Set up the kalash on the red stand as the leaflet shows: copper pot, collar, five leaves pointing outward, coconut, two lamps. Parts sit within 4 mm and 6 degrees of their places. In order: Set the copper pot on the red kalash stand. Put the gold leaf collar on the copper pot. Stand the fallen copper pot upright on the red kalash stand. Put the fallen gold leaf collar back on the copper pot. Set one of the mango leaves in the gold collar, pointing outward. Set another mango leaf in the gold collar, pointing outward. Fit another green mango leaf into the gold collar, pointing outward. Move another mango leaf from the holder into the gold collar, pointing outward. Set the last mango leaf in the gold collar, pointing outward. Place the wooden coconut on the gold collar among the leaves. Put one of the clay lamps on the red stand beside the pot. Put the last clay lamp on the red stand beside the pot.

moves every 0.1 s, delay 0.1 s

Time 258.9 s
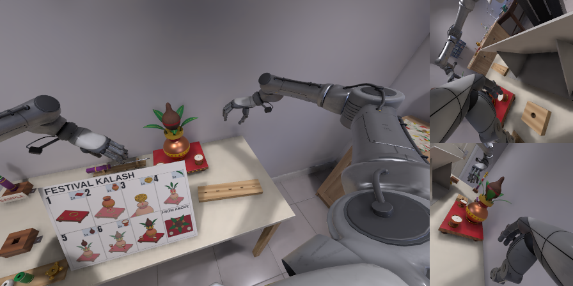C542 R521615427473596511405472516060t512513634i525588636m506589636r488590631e598551346 L395616361503596527401499514089t510502633i525397636m507397636r488396632e364550269 E474542

hold
hold
hold
hold
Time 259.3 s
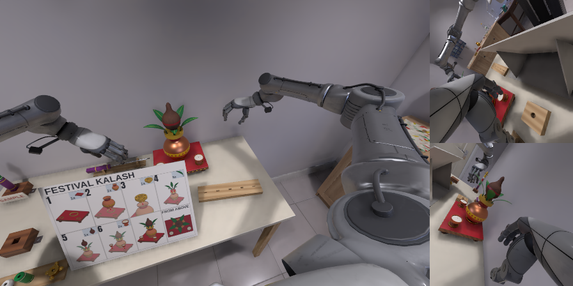C542 R521615427473596511405472516060t512513634i525588636m506589636r488590631e599551346 L395616361503596527401499514089t510502633i525397636m507397636r488396632e364549269 E474542

hold
hold
hold
hold
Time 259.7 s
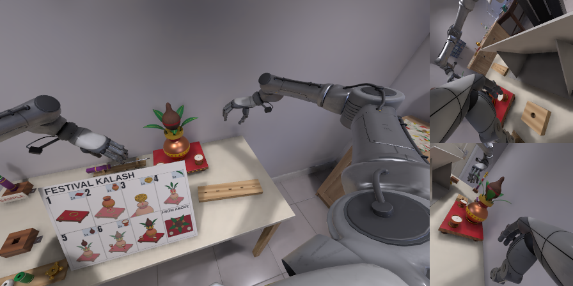C542 R521615427473596511405472516060t512513634i525588636m506589636r488590631e599551346 L395616361503596527401499514089t510502633i525397636m507397636r488396632e364549269 E474542

done
